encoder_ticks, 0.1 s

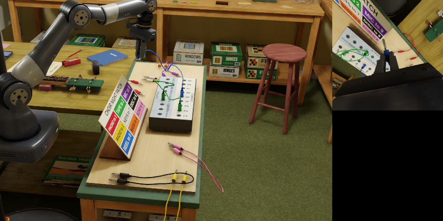R joints -46 54 33 2 102 -16, 458 427 269, -12 -9 -99, -88 46 7, 13. Torso joints 529. Base. Camera 772 -1329 998, -9 86 -49, 99 12 2
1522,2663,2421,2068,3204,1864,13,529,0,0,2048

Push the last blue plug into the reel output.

1583,2575,2511,2156,3103,1717,0,529,0,0,2048
